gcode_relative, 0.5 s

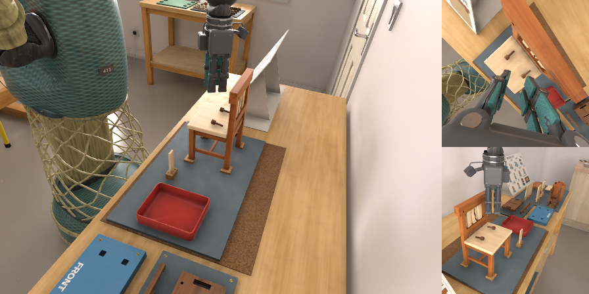R 664 35 263, 0 1 -100, 79 -61 0, 30. Camera 1107 -549 612, -45 65 -61, 78 62 8

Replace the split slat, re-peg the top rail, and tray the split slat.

G91 G1 X2.5 Y17.3 Z31.4 A-0.1 B-0.1 C19.7 S34.4
